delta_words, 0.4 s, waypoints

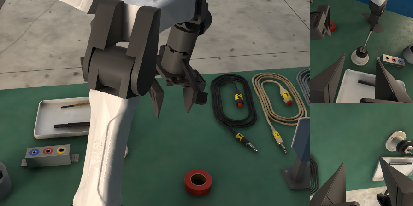R 30 564 681, -23 97 4, -88 -19 -44, 75. L -113 527 730, 14 50 -85, -98 -2 -17, 68. Camera 664, -1 62 78, 100 2 0

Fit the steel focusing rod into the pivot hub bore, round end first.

R right 0 tipaway 0 L left 2 up 17 away 11 ccw 2 close 1
